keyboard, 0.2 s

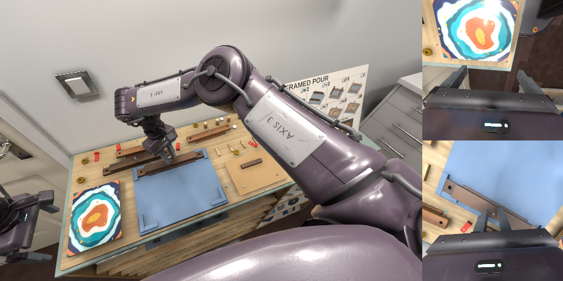R -153 563 363, 19 97 -16, -58 -2 -81, 22. L -418 506 98, 1 100 0, 35 0 -94, 110. Base. Camera 633, 0 78 62, 100 0 0

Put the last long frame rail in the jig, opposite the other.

R> d1 r18 w1 L> d9 f2 w21 e7 x40
